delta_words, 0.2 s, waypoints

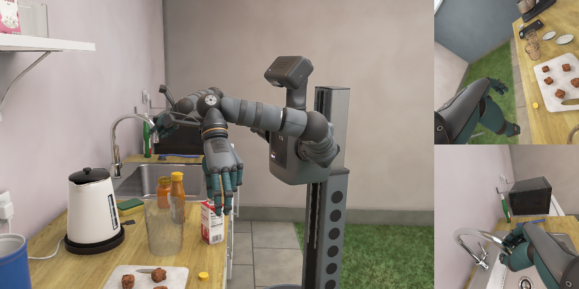R -258 274 1384, -76 64 9, 12 0 99, 14, tips 15 32 124, 21 61 125, 4 61 125, -12 62 122, -28 64 109. L -4 301 732, 0 100 0, -28 0 96, 80, tips 15 0 125, 23 -94 125, 6 -94 125, -10 -40 66, -22 -39 59. Camera 474, 0 23 97, 100 0 0

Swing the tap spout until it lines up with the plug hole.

R right 1 up 1 open 23t500487500i500513500m500513500r500512500l500512500 L right 0 close 1t500500500i500500500m500500500r500500500l500500500
